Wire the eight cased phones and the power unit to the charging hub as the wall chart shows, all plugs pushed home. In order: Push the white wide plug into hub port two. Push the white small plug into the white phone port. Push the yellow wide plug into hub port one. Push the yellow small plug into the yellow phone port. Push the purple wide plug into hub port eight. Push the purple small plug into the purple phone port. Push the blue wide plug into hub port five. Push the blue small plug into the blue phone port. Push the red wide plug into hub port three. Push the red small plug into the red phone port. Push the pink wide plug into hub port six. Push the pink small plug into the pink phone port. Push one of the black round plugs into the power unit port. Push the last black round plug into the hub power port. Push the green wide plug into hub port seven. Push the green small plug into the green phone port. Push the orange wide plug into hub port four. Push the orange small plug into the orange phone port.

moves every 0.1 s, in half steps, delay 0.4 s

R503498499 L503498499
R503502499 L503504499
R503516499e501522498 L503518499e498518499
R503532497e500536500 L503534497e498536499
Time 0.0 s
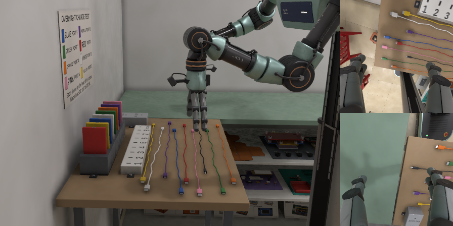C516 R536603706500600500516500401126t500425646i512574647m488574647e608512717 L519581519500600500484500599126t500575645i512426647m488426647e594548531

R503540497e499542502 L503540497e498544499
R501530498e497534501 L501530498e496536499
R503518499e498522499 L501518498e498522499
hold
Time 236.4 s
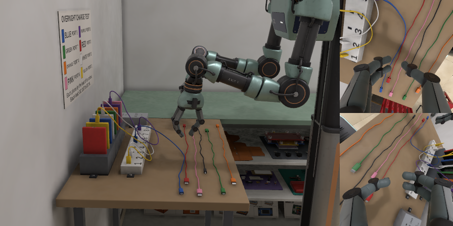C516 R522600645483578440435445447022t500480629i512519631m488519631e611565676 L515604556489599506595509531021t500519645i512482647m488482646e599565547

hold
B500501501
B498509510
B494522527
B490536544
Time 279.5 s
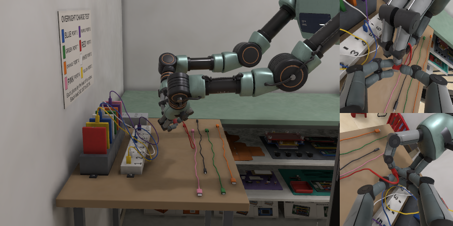C516 R502594568508567426445441441005t500489646i512511647m488510647e576545623 L506600564497570571587466537010t500515629i512488630m488488630e587545522

R503498499500500500500t500508498i500492497m500496498
R504498500t500519491i500483492m500488492
R505498498t500527484i500476488m500483488
Rt500526484m500484490
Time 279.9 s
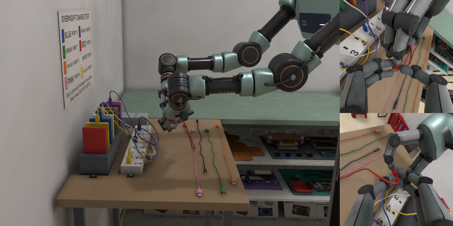C516 R502594568509567426445442440001t500489645i512510648m488504647e576545622 L506600564497570571587466537010t500515629i512488630m488488630e587545522

R503500497i500476487
Rt500525485i500475487
Rt500526483i500474486m500485491
Rt500527482i500473485m500484490
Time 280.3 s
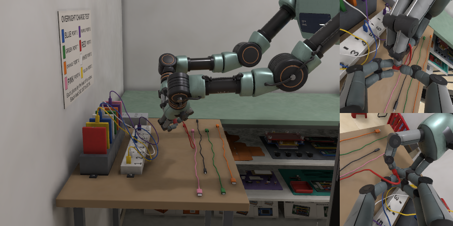C516 R503595568509567426445442440000t500493644i512510647m488498643e576545622 L506599564497570571587466537010t500515629i512488630m488488630e587545522

R505500498
Ri500473486
hold
hold
Lt500496498i500504498m500503498
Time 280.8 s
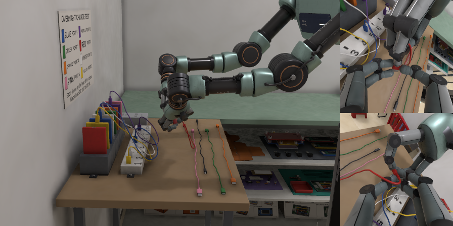C516 R503595567509567426445442440000t500494644i512510647m488497643e576545622 L506600564497570571587466537010t500515629i512487630m488488630e587545521

Lt500500501i500501500m500501500
Lt500502500i500499500m500498500
Lt500503500i500497500m500497500
Lt500504499i500496500m500496499
Lt500504500i500496500m500496500
Lt500502500
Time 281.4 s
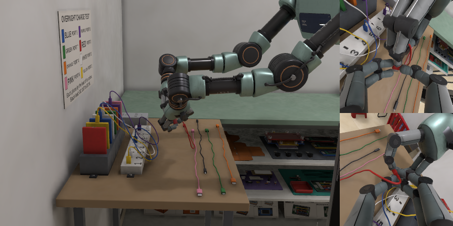C516 R503595567509567426445442441000t500494643i512510647m488497643e576545622 L506600564497570571587466537011t500515629i512487630m488487631e587545521

Lt500501500i500498500m500498500
hold
Li500499500m500499500
hold
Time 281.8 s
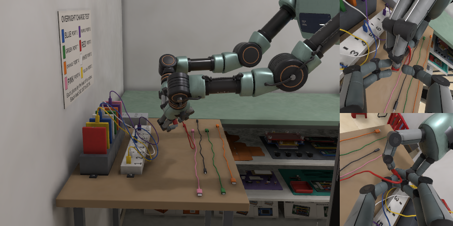C516 R503595567509567426445442440000t500495643i512510647m488497643e576545622 L506599564497570571587466537019t500519629i512483630m488483630e587545522

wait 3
L504498495
L507502488
L511504478
L515506467
L515506467
L515506473
